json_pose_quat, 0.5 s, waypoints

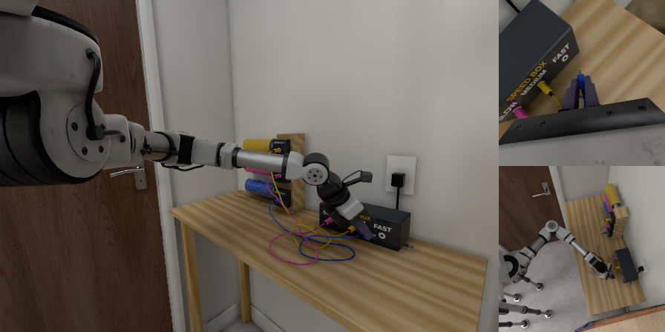R 800 -217 63, 41 -44 -80, -72 -69 1, 12. Base. Camera 190 -326 345, 77 62 -16, 62 -78 -4
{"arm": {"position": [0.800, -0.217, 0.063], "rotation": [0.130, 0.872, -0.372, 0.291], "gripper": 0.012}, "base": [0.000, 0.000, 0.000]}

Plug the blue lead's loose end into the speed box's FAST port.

{"arm": {"position": [0.797, -0.232, 0.056], "rotation": [0.048, 0.937, -0.109, 0.328], "gripper": 0.000}}
